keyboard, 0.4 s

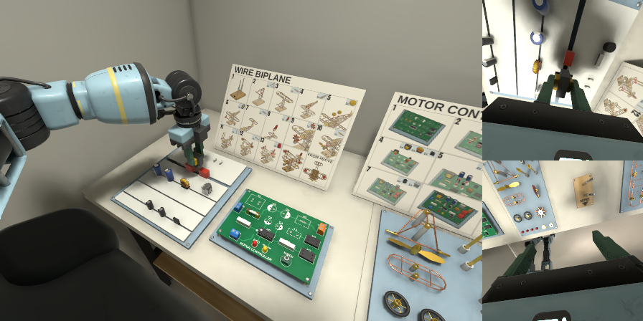R 491 167 -17, 0 100 0, 85 0 -52, 110. L -134 419 492, 0 100 1, 51 -1 86, 31. Base. Head 31 41. Camera 491, 0 66 75, 100 0 0

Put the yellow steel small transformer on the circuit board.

L> d77 s51 x6
